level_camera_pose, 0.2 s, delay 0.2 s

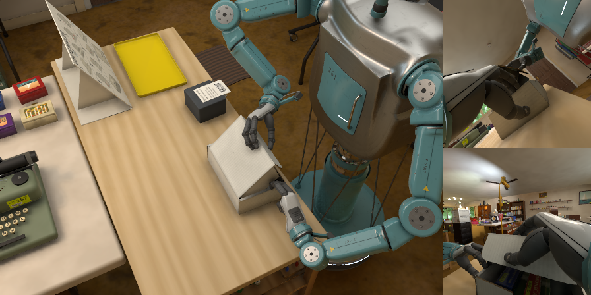R 116 982 848, 9 50 -86, -79 -50 -36, 45, tips 16 17 124, 21 77 126, 4 79 125. L 161 1082 736, -35 55 76, 22 84 -50, 46, tips 15 -16 124, 21 -77 125, 4 -77 125. Base. Camera 1899, 0 76 65, 100 1 0
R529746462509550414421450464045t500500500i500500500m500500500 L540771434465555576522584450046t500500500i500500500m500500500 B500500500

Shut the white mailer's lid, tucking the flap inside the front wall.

R527751460506548412424445465038t500506499i499495500m500498500 L540772434465556575523583449032i500508499m500505499
